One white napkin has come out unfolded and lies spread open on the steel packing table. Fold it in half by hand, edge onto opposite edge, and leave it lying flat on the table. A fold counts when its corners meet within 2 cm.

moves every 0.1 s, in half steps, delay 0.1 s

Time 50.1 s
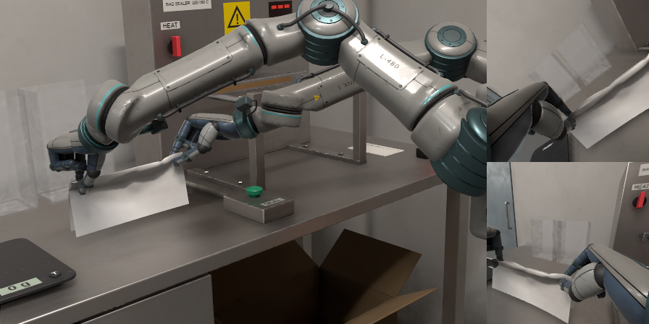C514 R465574554434571475436465568000t516543621i517558621m506533576r492529570l482531562e595530566 L427572522476594525563535431000t515459622i517445621m507467570r492471564l483469556e530512507

hold
hold
hold
hold
hold
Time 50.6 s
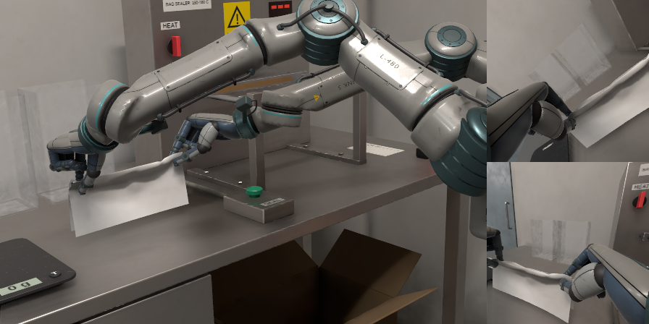C514 R465574554434571475436465568000t516543621i517558621m506533576r492529570l482531562e595530566 L427572522476594525563535431000t515459622i517445621m507467570r492471564l483469556e530512507

hold
hold
hold
hold
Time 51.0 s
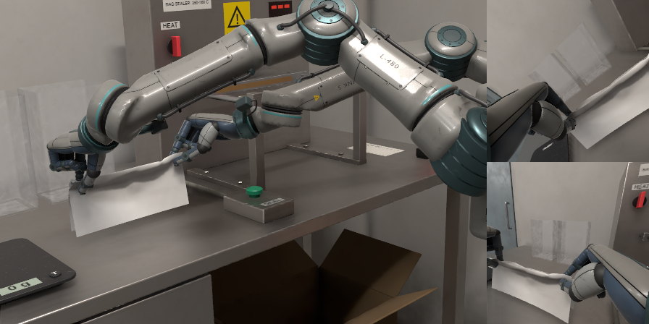C514 R465574554434571475436465568000t516543621i517558621m506533576r492529570l482531562e595530566 L427572522476594525563535431000t515459622i517445621m507467570r492471564l483469556e530512507

hold
hold
hold
hold
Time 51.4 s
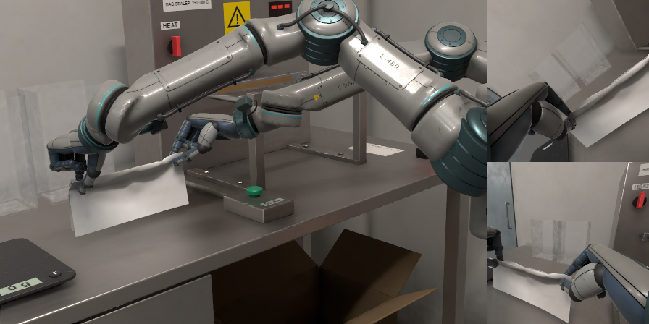C514 R465574554434571475436465568000t516543621i517558621m506533576r492529570l482531562e595530566 L427572522476594525563535431000t515459622i517445621m507467570r492471564l483469556e530512507

hold
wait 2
R505510493 L506510494
R512520485 L513520488
R521526478503502499500 L523524478
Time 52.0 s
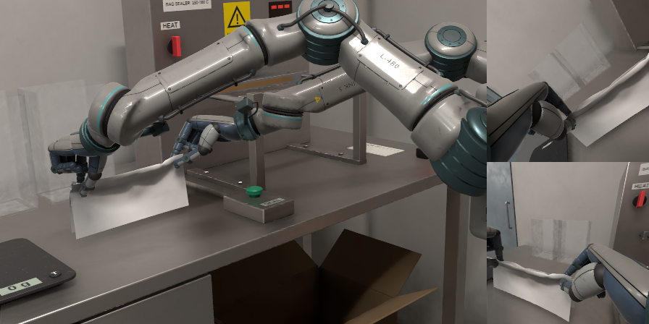C514 R466576552434571475436465568000t516543621i517558621m506533576r492529570l482531562e595530566 L427574521476594525563535431000t515459622i517445621m507467570r492471564l483469556e530512507

R527524471503502497500 L528524470
R532522465504502495500 L531522466
R532520465506504494500 L534520465
R530520462510504491500e501488492 L534520465501500498500
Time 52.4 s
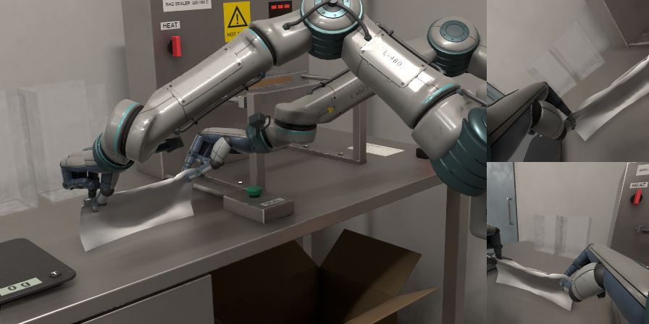C514 R472581546436573478436465568000t516543621i517558621m506533576r492529570l482531562e596527566 L434579515476594525563535431000t515459622i517445621m507467570r492471564l483469556e531509506

R530520462508504488500e499496496 L532518465
R532524465508506488500e498500495 L532522465
R530524464510506489500e494502492 L531524466500500500500
R529526466511506487500e493506491 L530526468
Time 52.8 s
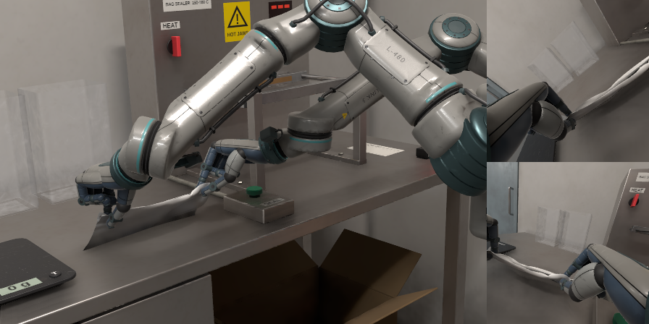C514 R479586538441579486436464568000t516543621i517558621m506533576r492529570l482531562e596526564 L441584507476594526563535431000t515459622i517445621m507467570r492471564l483469556e532506504

R527530467510506489500e491510488 L528530470
R523532472508504490500e490516492 L524530474
R519530477507504492500e491520497 L520530479
R514526484505502493500e492518497 L514526484
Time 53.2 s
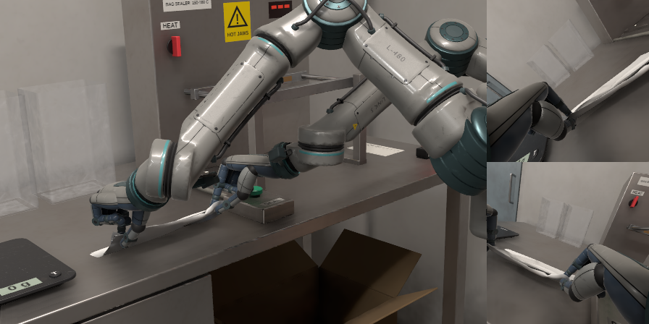C514 R485592532447584494436465568000t516543621i517558621m506533576r492529570l482531562e594528563 L446590501476594526563535431000t515459622i517445621m507467570r492471564l483469556e531505502

R508520488504502495500e496514499 L510520489
R505510493 L506510496
hold
hold
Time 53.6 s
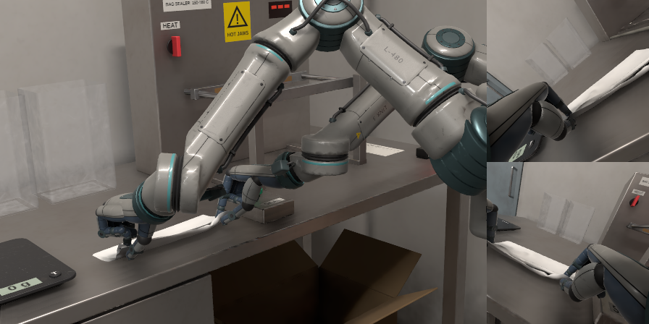C514 R487595530449586497436465568000t516543621i517558621m506533576r492529570l482531562e593531562 L448594499476594526563535431000t515459622i517445621m507467570r492471564l483469556e530506500

hold
hold
hold
L500500500
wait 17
Rt499501500i500498500m500501503r500500501l501501502 Lt501493497i501507498m500500502r499500500l500500502
Rt499495501i499503501r500501503 Lt500501499i500499500m500500506r499500504l500499504
Rt499487501i499508501r499502507l500500502 Lt500510500i499491502m500498509r499500506l500499511
Rt499486500i498510501m500501507r499502506l500500505 Lt500513500i498487502m500496511r500498511l500500508
Rt500489500i499507501m500502508r500501504l500500505 Lt500512501m500497509r500498508l500500506
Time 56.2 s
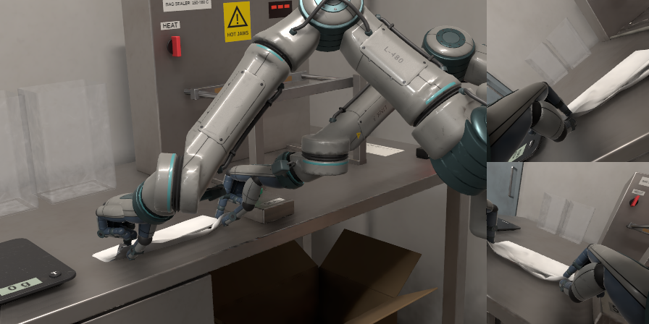C514 R487595530449586496436465568000t515538622i516560622m506534578r492530573l483531564e593531562 L448594499477594525563535431000t515461621i517443621m507467575r492471568l483468560e530506500

Rm500502507r500500502l500501506 Lt500506501m500498507r500498506
Rm500501503l500501503 Lm500499505l500499505
Rt500499500m500501502
Rl500501501
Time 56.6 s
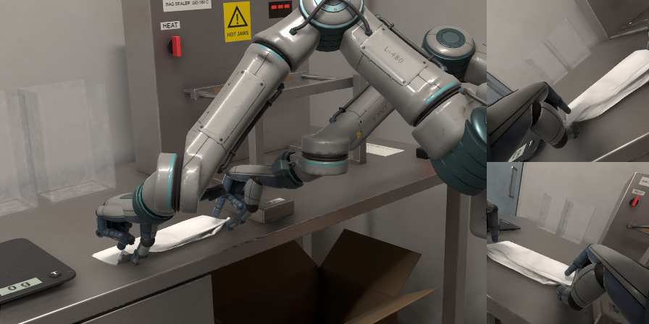C514 R487595530449586496436465568009t515528622i515567623m506536586r491531578l482532570e593531562 L448594499477594525563535431010t515473622i515432623m507464586r492469578l483468568e530506500

hold
Re499512508
R500502500e501532522
Re501546528
Re501554528
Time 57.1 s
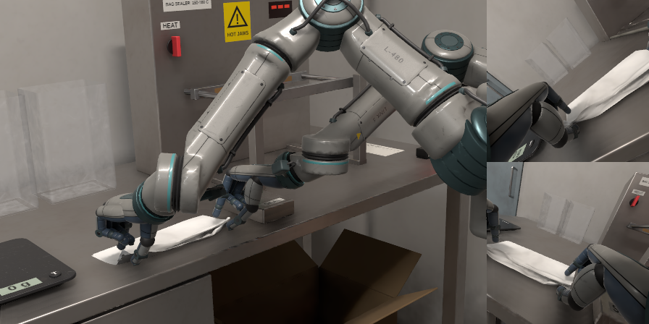C514 R487595530449586496436465568009t515528622i515567623m506536587r491531579l482532570e593534564 L448594499477594526563535431010t515473622i515432623m507464586r492468579l482468570e530506500

Re502552524
R500496500498500495500e502546518 L501496498497500497500
R501484496486500485500e504522512 L501484496488500487500
R505476493479500476500e501500503 L504474495478500479500
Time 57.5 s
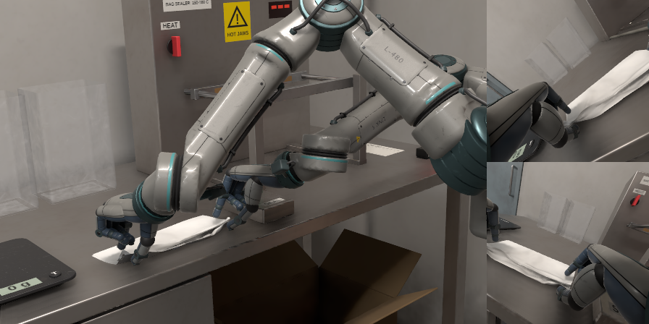C514 R487595529450587496435466568009t515528622i515567623m506536587r491531579l482532570e593545569 L448593499478594525564533431010t515473622i515432623m507464586r492468579l482468570e530506501

R510480484478500471500 L512478489473500475500
R514492477477500469500 L517492483473500475500
R512512477477500469500 L515514482473498475500
R508528484483500471500 L508528488476498477500
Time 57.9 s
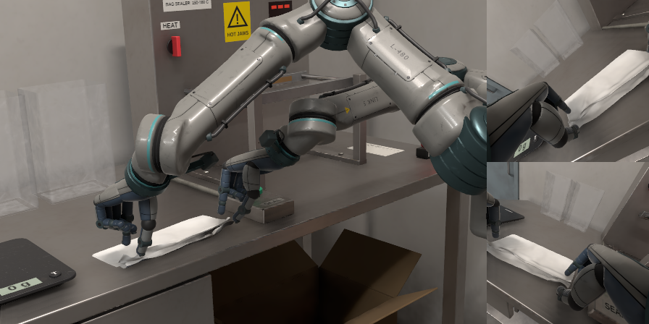C514 R489592526469593481431491572009t515528622i515567623m506536587r491531579l482532570e593545568 L452590495494600506567509426010t515473622i515432623m507464586r492468579l482468570e534507507

R503532492490500480500 L504532495483500483500
R499528497496500488500 L501526498492502493500
L502514501497500497500
R501506498
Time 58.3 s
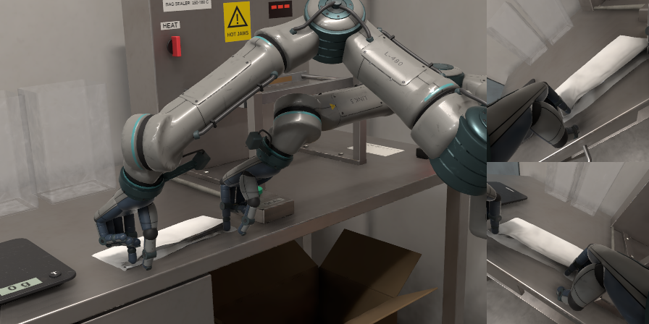C514 R490597524484595474432509573009t515528622i515567623m506536587r491531579l482532570e591547564 L453596493506600493567491427010t515473622i515432623m507464586r492468579l482468570e533512511

L500504500500500500500
hold
hold
R501488498499500504500t500495500i500507500 L498486499502500501500t500505500i500495500
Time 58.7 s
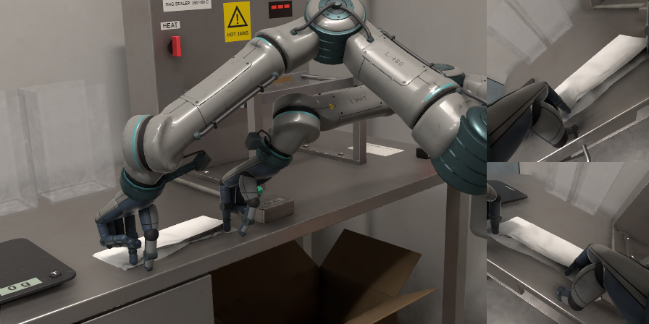C514 R491597524484595474432509572009t515528622i515567623m506536587r491531579l482532570e590547564 L453596493506600493568491427010t515473622i515432623m507464586r492468579l482468570e533512511

R500466500497500508500i500508500 L498464499503500503500i500494500
R501436503499500508500i500505500 L499436502505500504500i500495500
R501418503501500509500 L501416503505500504500i500498500
R500416500503500510500i500499500 L499414502506500506500
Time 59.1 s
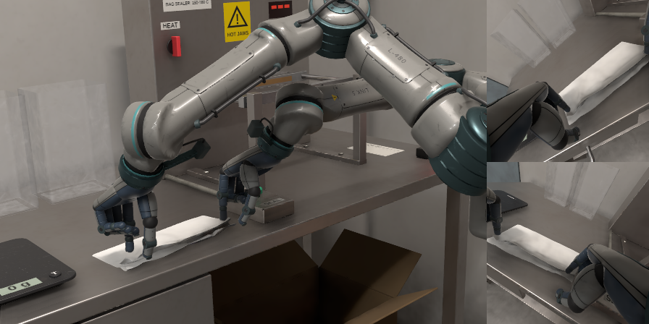C514 R490590524480594473431506573017t515523622i515573623m506536587r491531579l482532570e592544566 L453588494505600496568494427017t515477622i515427623m507463586r492468579l482468570e535509510

R497422501503500510500e509470503 L497422503506500506500
R499440504502500507500 L497442503505500504500i500501500
R497462503 L497462503
R497482501499500502500 L497480503
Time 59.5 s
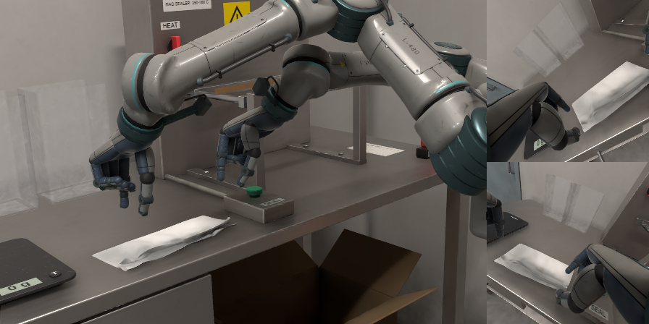C514 R490573524474593475431500573017t515523622i515573623m506536587r491531579l482532570e593537566 L453572494500600500568500427017t515477622i515427623m507463586r492468579l482468570e541503509

hold
hold
hold
hold
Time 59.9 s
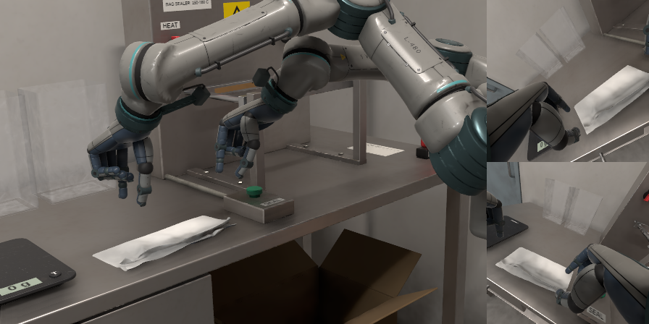C514 R490571525473593474431500573017t515523622i515573623m506536587r491531579l482532570e594536566 L452569494500600500568500427017t515477622i515428623m507463586r492468579l482468570e541503508

hold
hold
hold
hold
